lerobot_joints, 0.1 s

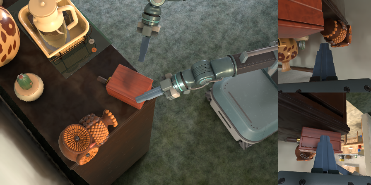R joints 17 103 138 45 -67 -69, 798 -232 61, 55 51 -66, -68 73 0, 0. L joints -16 147 121 -2 -24 3, 902 -76 120, 88 -24 -41, 26 97 -1, 0. Torso joints 862. Camera 1126 283 1323, -18 -30 -94, -86 52 0
{"right_j1.pos": 16.6, "right_j2.pos": 103.2, "right_j3.pos": 138.2, "right_j4.pos": 44.7, "right_j5.pos": -67.4, "right_j6.pos": -69.0, "right_grip.pos": 0, "left_j1.pos": -16.4, "left_j2.pos": 147.3, "left_j3.pos": 121.2, "left_j4.pos": -2.4, "left_j5.pos": -24.3, "left_j6.pos": 3.0, "left_grip.pos": 0, "t1.pos": 861.6}

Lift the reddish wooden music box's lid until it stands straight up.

{"right_j1.pos": 16.6, "right_j2.pos": 103.3, "right_j3.pos": 138.3, "right_j4.pos": 44.7, "right_j5.pos": -67.4, "right_j6.pos": -69.0, "right_grip.pos": 0, "left_j1.pos": -16.3, "left_j2.pos": 149.4, "left_j3.pos": 123.3, "left_j4.pos": -2.5, "left_j5.pos": -25.5, "left_j6.pos": 2.8, "left_grip.pos": 0, "t1.pos": 861.6}
